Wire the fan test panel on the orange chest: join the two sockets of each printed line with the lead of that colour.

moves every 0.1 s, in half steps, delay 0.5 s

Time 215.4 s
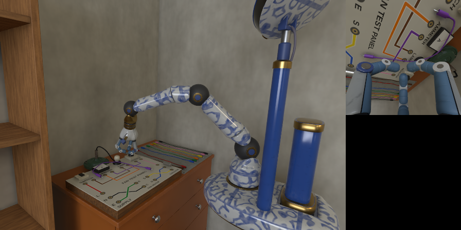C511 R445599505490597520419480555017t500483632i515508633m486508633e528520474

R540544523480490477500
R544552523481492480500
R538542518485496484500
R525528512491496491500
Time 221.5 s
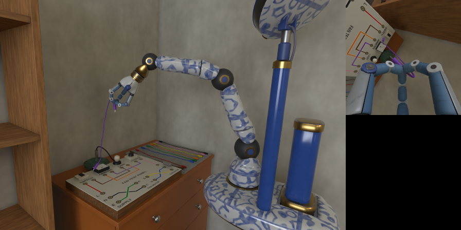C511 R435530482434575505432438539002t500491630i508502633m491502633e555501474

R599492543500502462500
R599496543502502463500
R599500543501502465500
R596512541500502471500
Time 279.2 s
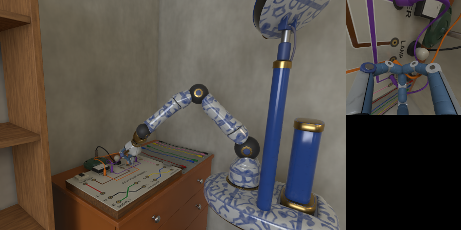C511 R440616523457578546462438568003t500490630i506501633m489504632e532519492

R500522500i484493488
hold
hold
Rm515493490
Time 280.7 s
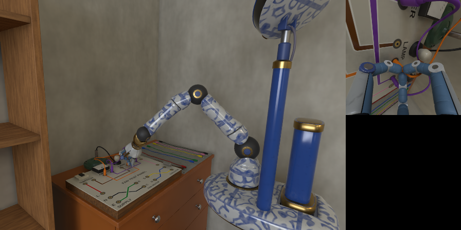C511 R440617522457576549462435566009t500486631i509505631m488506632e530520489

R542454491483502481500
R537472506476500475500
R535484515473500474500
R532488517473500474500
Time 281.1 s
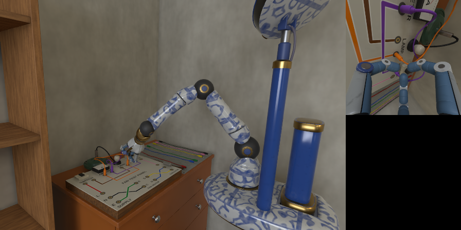C511 R446607516456576549462435566018t500483633i515509632m485509633e537513487

R531490519474498472500
R537492520474498472500
R542492522474496475500
R552494527474494475500e511514547
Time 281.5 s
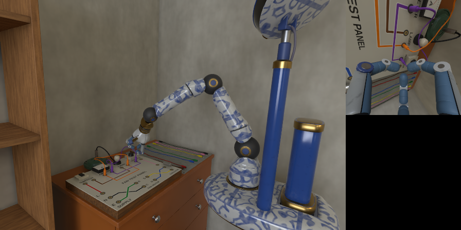C511 R455598514468587538454450574018t500483633i515508632m485509633e547507489

R564500533474492475500
R572504539474490475500
R578506537474488475500
R579506538474488475500
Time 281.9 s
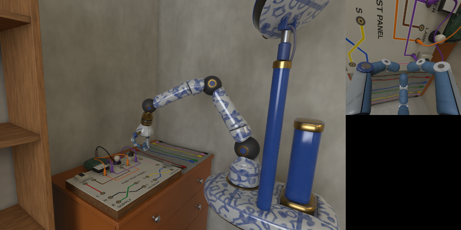C511 R463597518486597520446476580018t500483633i515508632m485509633e548509498

R580508540474488476500
R580518540474488476500
R579530540475488477500
R568554534478492481500
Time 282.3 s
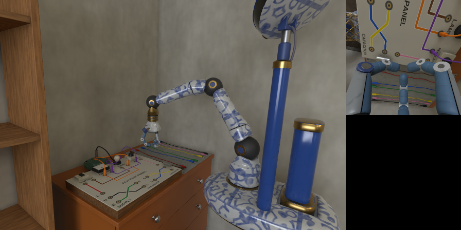C511 R478597524503600501438501578018t500483633i515508632m485509633e552511507

R560576528481494484500
R549588523486496487500e496546549
R540586519489498490500
R529568514492498494500m500499500
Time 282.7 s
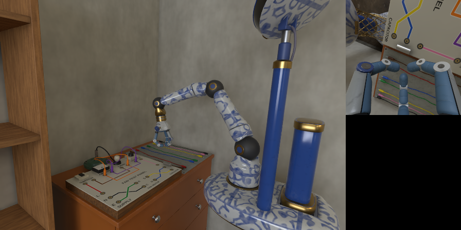C511 R496600532521596483433527570018t500483633i515508632m485509633e555514515

R520544509495498496500
R510520502
R502506501
R500500500
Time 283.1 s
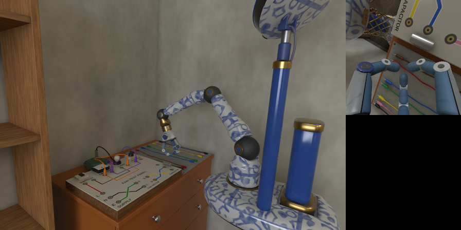C511 R509616537532590471435543562018t500483633i515508632m485509633e555522526

hold
R501502498
R509516491500502500500
R517530484
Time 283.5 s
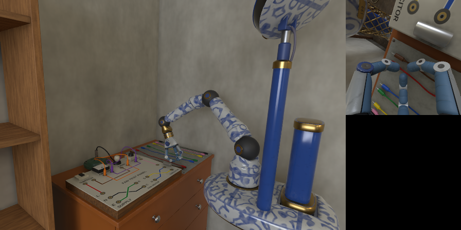C511 R512625539534588468435547560018t500483633i515508632m485508633e554528531

R519536483500502500500
R518536486500502500500
R511530492502502501500
R504522495503500504500
R501512498503500504500m500501500
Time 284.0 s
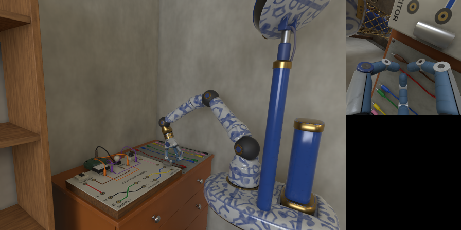C511 R513626538534588468435547560018t500483633i515508632m485508633e554528531

Rt500504501i496498501m504499501
hold
Rt500503501i496498500
Rt500503501i495497499
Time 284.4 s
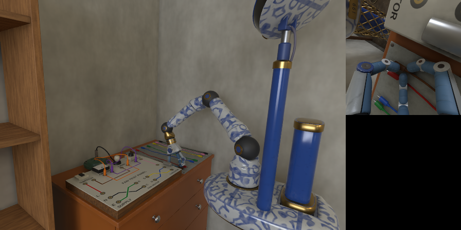C511 R516634535534589468436546562018t500483633i515508632m486508632e555529532

Ri495497500m500501500
Rt500498501i499500500m501500500
Rt500501500i497498497m504499498
Rt500503499i495497496m506498497
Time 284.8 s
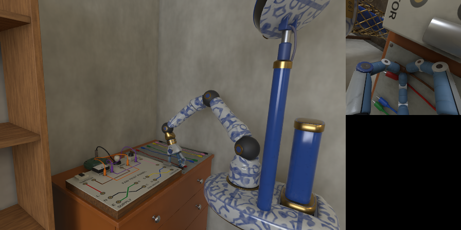C511 R517634535533589470436545562014t500484631i512507633m488506632e555528531

Rm507498497
Rt500504499i494497495m507498496
Rt500503500i493497495m507498496
hold
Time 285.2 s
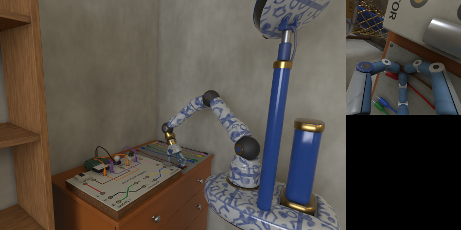C511 R517634535533589470436545562012t500483631i510505634m488506633e555528531

hold
hold
hold
hold
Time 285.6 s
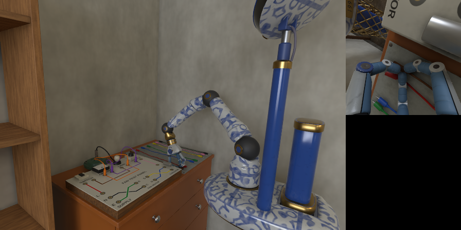C511 R516634535533590470436545562009t500485629i510504633m489504632e555528531

Ri494498496m507498496
hold
hold
R501480498500500500500
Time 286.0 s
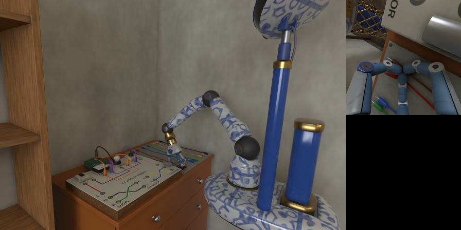C511 R517634535533590470436544562005t500487628i509503631m490503631e555528531

R501450498502500501500
R502418496504500506500t500501501i493498496e533450472
R503398495506500510500t500502501e547436458
R505390494510500511500m507498496e549430444
R504386491509500513500t500502500i492498495
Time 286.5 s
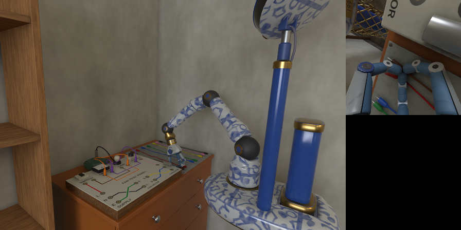C511 R517634535533590470436545562005t500487628i509503631m490503631e555528531

R504386491509502513500i492497495
R504388491509502513500t500502499m508497495
R504390491509500513500
R503388493510500511500
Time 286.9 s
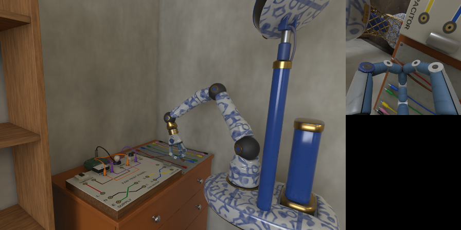C511 R517615534527593474433538564005t500488630i508503632m491504631e562518525

R502388492510500511500i491498495
R500390496509500513500t500501501
R490392502512500517500
R479400512515500520500t500501500m509498495
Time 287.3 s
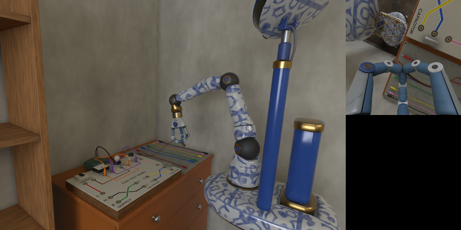C511 R518591532517597482430525567003t500489629i508502632m491503632e572504509

R461420526517500521500t500501500
R444442540517502524500m509497495
R433464548517502524500i491497494
R431480551517500524500t500502500
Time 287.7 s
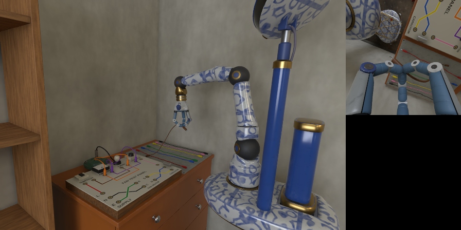C511 R517566531507599490428511569002t500490629i508502632m491503632e578497492

R429490552517500524500
R428494554519500525500m509498494e489512537
R427494552519500525500i490497494m510497494
R430488549517502524500
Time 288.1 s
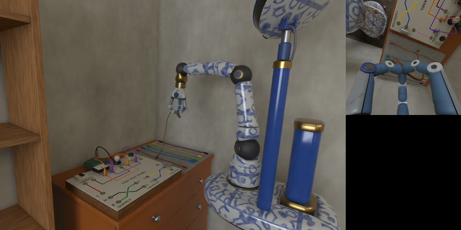C511 R507550538490599503429491569002t500490630i508502633m491502633e579496488

R448468526514502518500
R467444500509500513500
R487428476506500507500
R500424462503500504500
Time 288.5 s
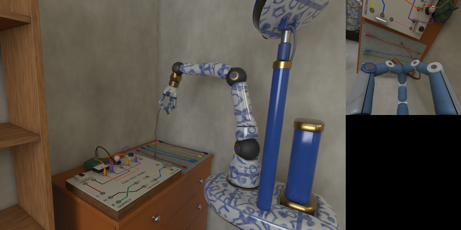C511 R491548549474595516432470567002t500491630i508502633m491502633e576498495

R505422458
R505424452498500499500
R507440435495500496500
R509458416490498493500
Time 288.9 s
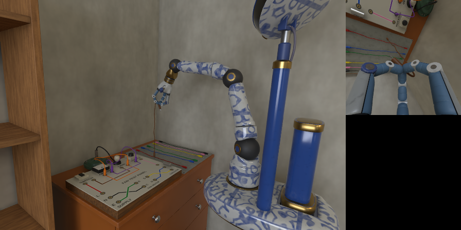C511 R481538553463590524436457564001t500491630i508502633m492502633e573500499

R512476400485498490500
R514492396484498488500
R513510398485498489500
R512524401488500492500
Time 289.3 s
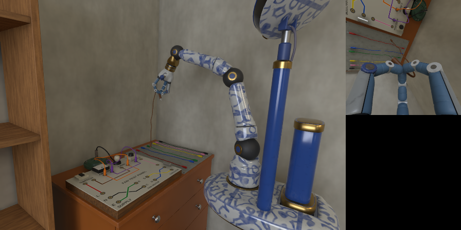C511 R483522542463590524437457564001t500491630i508502633m492502633e572499495

R511538412
R507550426496498498500
R490562442498498495500
R469570459497496492500
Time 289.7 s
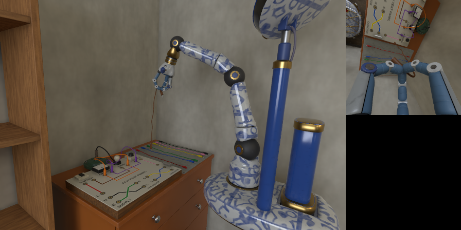C511 R485518520469594515433468567001t500491630i508502633m492502633e572497489

R442572483494494488500
R422568505496494485500
R413572512496492485500e393548586
R412572504496492489500
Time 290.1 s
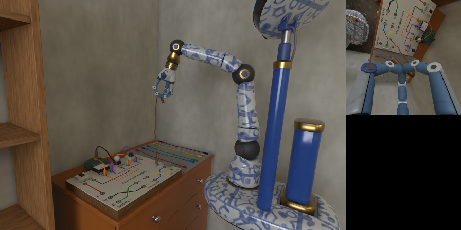C511 R487527502472595511432472568001t500491630i508502633m492502633e578495478

R414570495500492496500
R416570482503490499500
R418568472506490505500
R421566467508490511500
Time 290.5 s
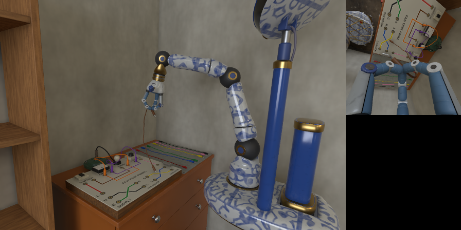C511 R473543500482598507427481566001t500491630i508502633m492502633e567499489

R421566460507490512500
R420564458508490515500
R420564458508490515500
R422564459509490513500
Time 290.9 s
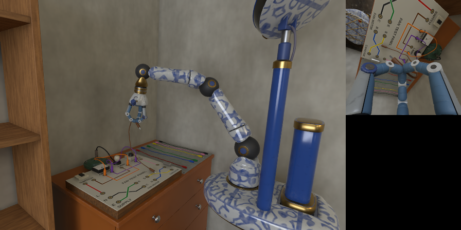C511 R454559497486599506422485560001t500491630i508502633m492502633e545511497

R421566460509490513500
R421566460509490513500
R430566466511490519500e460548477
R437570474515492525500
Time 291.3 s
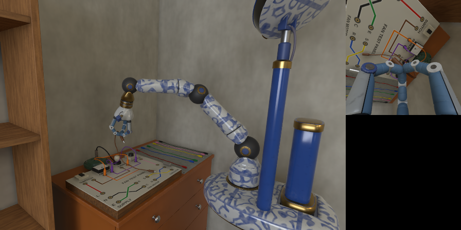C511 R436574488477597511419475553001t500491630i508502633m492502633e532519493

R457566488517494530500
R475560497518496533500
R486556507519498535500t500502499
R489552508517498535500
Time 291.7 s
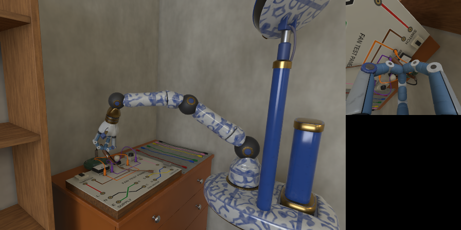C511 R419589480469594516418465545001t500491630i508502633m492502633e520532486

R495540506512498526500
R497524505507498517500
R500510504
hold
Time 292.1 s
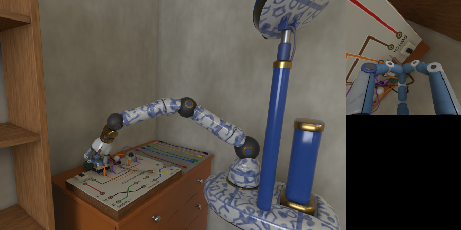C511 R410604477449582526426443536001t500491630i508502633m492502633e517535483

R501498503501500503500
hold
hold
hold
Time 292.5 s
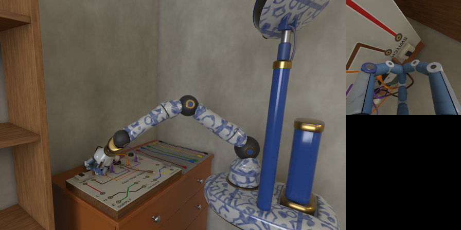C511 R408611478436570531437429530001t500491630i508502633m492502633e518532477

hold
R499508497
R499516497498500499500
R496516505
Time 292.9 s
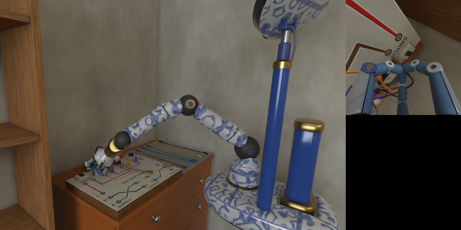C511 R408611478435569532438428530001t500491630i508502633m492502633e519531476

R495512511
R497510507
R498506504
Rt500502499
hold
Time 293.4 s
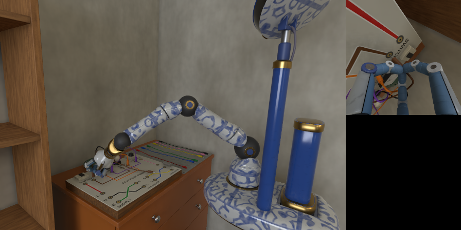C511 R408613478435570531437428530001t500491630i508502633m492502633e518532476

hold
R501502498
R506504496502498501500t500505498i486495490m513495490
R511506492t500506496i484494487m516494488
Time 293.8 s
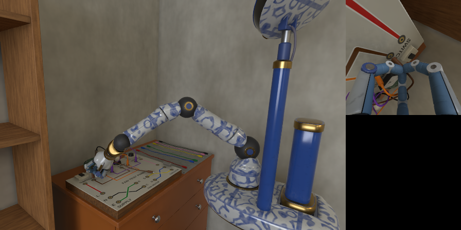C511 R407615479435570531437428530001t500491630i508502633m492502633e517534477

R508510493t500506496i484493487
R502516496t500506496
R501520498
R503522499
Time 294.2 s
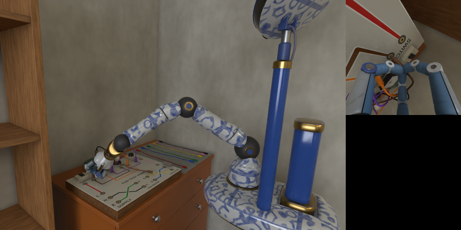C511 R407615479435569531437428530001t500491630i508502633m492502633e517534477

R500518500t500506496i483492487
hold
hold
R499506502t500504497i485493488m514493489
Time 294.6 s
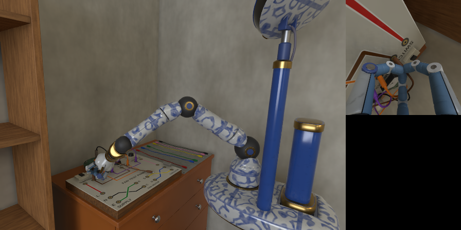C511 R408617478435569531438427529001t500492630i508502634m492502633e517533475

R500498500t500499500i493498494m506498494
R504492500t500493502i503503498m497503498
R511486496t500491502i507506499m494506499e507490508
R520474492t500493502i507506499m493506500
R528464489499500497500i505504501m495503501
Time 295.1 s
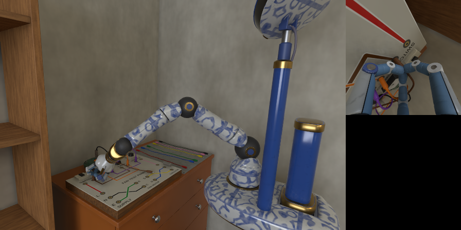C511 R409618478434568531438427529000t500493630i508503634m492503633e517534475

R536454495495500487500i502501501m498501501
R540450504491502476500
R534454512490500469500
R529462514488500465500
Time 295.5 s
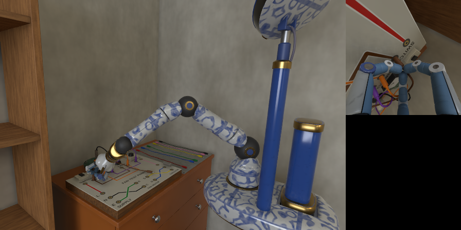C511 R410616478435569531437428529008t500487631i510505632m490505631e518532476

R527466517487500463500
R526468519487500463500
R531472519487498463500
R534478521487498463500
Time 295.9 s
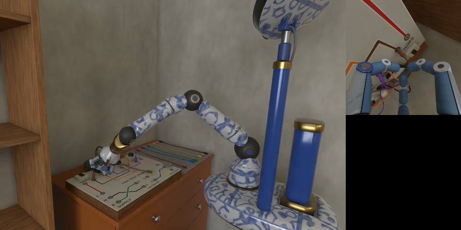C511 R417607477441576529431434532018t500483632i515509633m485508633e524525479

R541490526487496463500
R547504531489494464500
R554514535489492464500
R560518537488490465500
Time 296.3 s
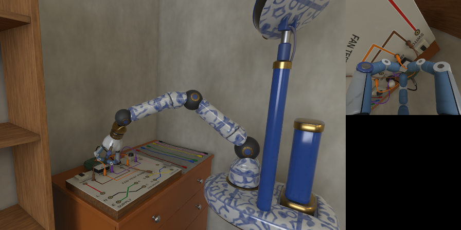C511 R424600480463591521417458537018t500483632i515508633m485508633e524527487

R562520538488490465500
R562522538486490464500
R562528538486490464500
R564536542486490464500e493536539
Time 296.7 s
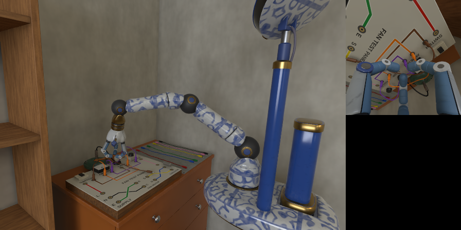C511 R434598485488599512408485536018t500483632i515508633m485508633e521532491

R566544543487492467500
R563552539487494472500
R549546528492496480500
R532530517495498487500
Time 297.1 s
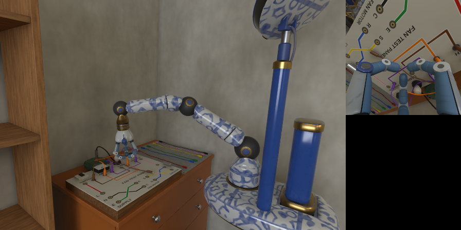C511 R448602492513599502405512529018t500483632i515508633m485508633e520536497

R515514510
hold
R500500500
hold
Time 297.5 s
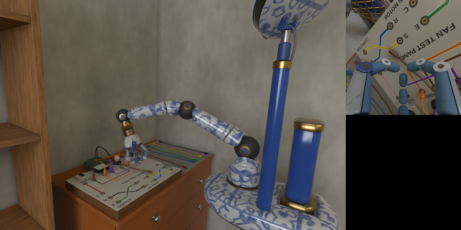C511 R463611501536593494409536520018t500483632i515508633m485508633e520542506

R500500500500502500500
R505506498499504497500
R512512494497508496500
R519520493498514495500
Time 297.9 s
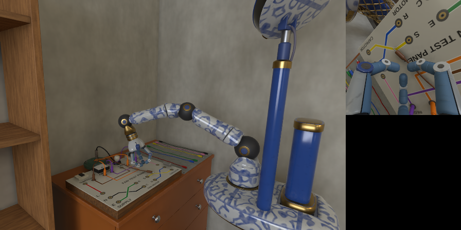C511 R467615503541591492411542519018t500483632i515508633m485508633e521544508

R524526491498516495500
R519530493498512495500
R511530496499508497500
R504526497
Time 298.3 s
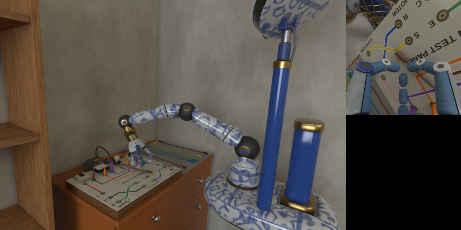C511 R468617503542590490412543521018t500483632i515508633m485508633e520544508

R503520499
R500512500
Rt500504501i496498500m504498500
hold
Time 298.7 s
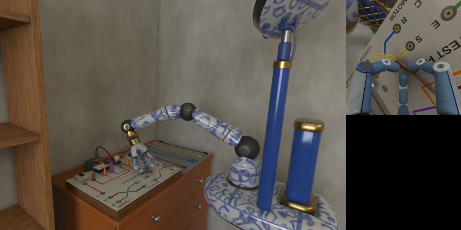C511 R472623501544588485416547528018t500483632i515508633m485508633e522544511

Rt500504501i496499500m504499500
Ri496498500
Ri496498500m500501500
Rt500501501i500501500
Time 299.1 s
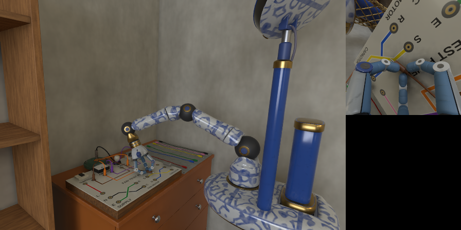C511 R472625501544588485417547529017t500483631i515507632m486507632e521546511

Ri497499498m503498498
Rt500502499i496498496m505497497
R500510500
Ri495498497m505497497
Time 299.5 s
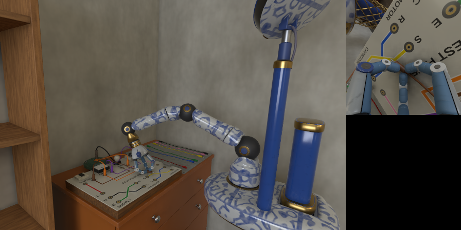C511 R472625501544588485417547529012t500484631i510506633m488507633e521546511

Rt500504500i494498497m506497497
Rt500504500i494497496m506497496
hold
R500494500
R497472501502502501500
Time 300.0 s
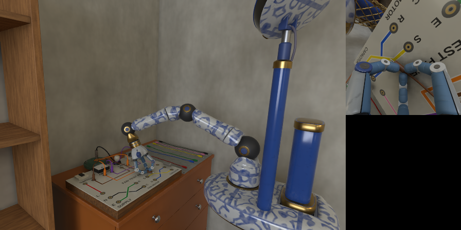C511 R472625501544588485417547529011t500483630i510505632m489506632e521546511

R487452505506504507500t500501501i494498496m506498496
R473444509513508515500t500502500i493498496m507498497
R462446515519512520500e514466489
R458448518520514523500i493497496
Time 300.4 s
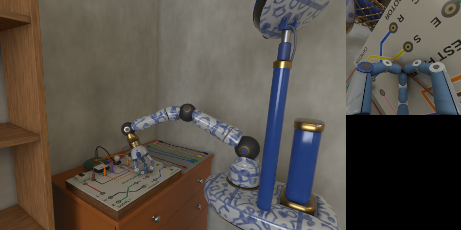C511 R472625501544588485417547529007t500487628i509504632m490505631e521546511

R456452519520514527500t500502500m507497496
R454458518520514527500m508497496
R450466521520514527500t500502500i492497495
R444476524518514526500t500501500
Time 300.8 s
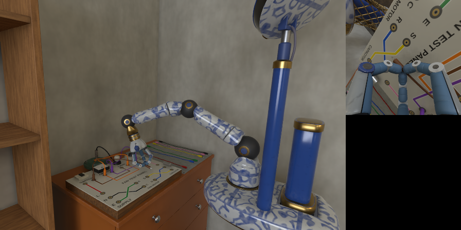C511 R467615503537592489415538536005t500488630i508503631m491504631e523540509

R442484528518514528500t500501500i491498495m508498495
R441490527517514530500
R441492527517514530500t500501500
R441492527515516529500
